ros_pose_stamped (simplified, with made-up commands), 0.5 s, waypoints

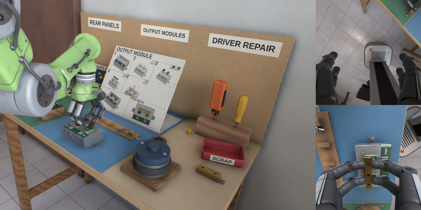R 399 -230 860, 0 0 -100, -79 62 0, 8, tips 18 -12 130, 18 12 130, -18 12 130, -18 -13 130. L 351 167 1024, 0 0 -100, 0 -100 0, 126, tips 18 74 147, 18 -74 147, -18 -74 147, -18 74 147. Base. Camera -291 -418 1227, 92 -7 -38, -4 -100 9
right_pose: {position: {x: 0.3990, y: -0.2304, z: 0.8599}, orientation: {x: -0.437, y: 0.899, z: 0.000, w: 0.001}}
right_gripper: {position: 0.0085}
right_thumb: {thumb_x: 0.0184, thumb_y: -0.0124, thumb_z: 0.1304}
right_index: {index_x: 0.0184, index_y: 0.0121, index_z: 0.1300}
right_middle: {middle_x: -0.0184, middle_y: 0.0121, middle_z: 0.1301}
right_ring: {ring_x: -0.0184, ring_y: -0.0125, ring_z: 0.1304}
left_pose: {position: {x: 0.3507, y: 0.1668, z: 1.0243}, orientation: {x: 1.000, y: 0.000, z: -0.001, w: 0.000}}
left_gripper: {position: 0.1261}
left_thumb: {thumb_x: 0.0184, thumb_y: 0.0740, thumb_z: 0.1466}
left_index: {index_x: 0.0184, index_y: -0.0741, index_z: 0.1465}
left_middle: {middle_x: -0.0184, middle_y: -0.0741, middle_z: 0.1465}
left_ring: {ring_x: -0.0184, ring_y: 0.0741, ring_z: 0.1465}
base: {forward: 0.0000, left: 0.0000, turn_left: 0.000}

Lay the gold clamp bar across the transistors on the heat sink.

right_pose: {position: {x: 0.3988, y: -0.2304, z: 0.8514}, orientation: {x: -0.437, y: 0.900, z: 0.001, w: 0.001}}
right_gripper: {position: 0.0000}
right_thumb: {thumb_x: 0.0184, thumb_y: -0.0039, thumb_z: 0.1251}
right_index: {index_x: 0.0184, index_y: -0.0013, index_z: 0.1222}
right_middle: {middle_x: -0.0184, middle_y: -0.0012, middle_z: 0.1225}
right_ring: {ring_x: -0.0184, ring_y: 0.0013, ring_z: 0.1223}
left_pose: {position: {x: 0.3508, y: 0.1669, z: 1.0242}, orientation: {x: 1.000, y: 0.000, z: 0.000, w: 0.000}}
base: {forward: -0.0002, left: 0.0000, turn_left: 0.000}
